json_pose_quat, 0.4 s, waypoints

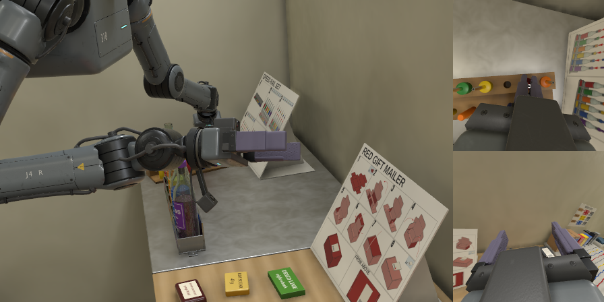R 459 -365 464, 99 -13 3, -13 -87 47, 94. L 84 851 86, -17 51 -84, 95 31 0, 8. Base. Camera 536 -1321 788, -17 93 -32, 99 15 -9
{"right": {"position": [0.459, -0.365, 0.464], "rotation": [0.220, 0.684, 0.122, 0.684], "gripper": 0.094}, "left": {"position": [0.084, 0.851, 0.086], "rotation": [0.226, -0.563, -0.778, -0.163], "gripper": 0.008}, "base": [0.000, 0.000, 0.000]}

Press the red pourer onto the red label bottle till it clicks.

{"right": {"rotation": [0.217, 0.686, 0.119, 0.684]}, "left": {"position": [0.076, 0.820, 0.167], "rotation": [0.225, -0.562, -0.778, -0.166], "gripper": 0.000}}
